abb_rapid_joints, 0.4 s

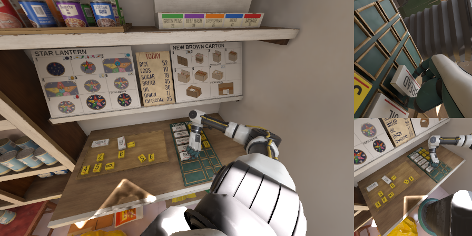R joints -7 65 98 109 -101 -146, 280 -396 46, 24 41 -88, -84 54 2, 25, tips 14 20 124, 15 74 125, 6 45 63, -10 43 56, -22 42 50. Torso joints 448. Base. Head -45 40. Camera 50 -67 660, 54 -54 -65, -71 -71 0
MoveAbsJ [-7.1,65.4,97.9,108.7,-100.7,-146.5], vmax, fine, tool0;
g_MoveTo 24.7;
Set_thumb [14.4,20.0,124.4];
Set_index [14.9,74.0,125.0];
Set_middle [6.0,45.4,62.7];
Set_ring [-9.9,43.1,56.0];
Set_little [-21.8,41.8,50.5];
Set_torso [448.2];
Set_base [0.0,0.0,0.0];
Set_head [-45.0,40.1];

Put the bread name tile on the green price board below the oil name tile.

MoveAbsJ [-6.1,62.0,96.1,105.1,-102.3,-147.4], vmax, fine, tool0;
g_MoveTo 9.7;
Set_thumb [15.5,31.8,122.4];
Set_index [16.1,63.5,123.2];
Set_middle [6.0,45.0,63.1];
Set_ring [-10.0,42.9,55.9];
Set_little [-21.3,41.3,50.8];
Set_base [0.1,0.0,0.0];
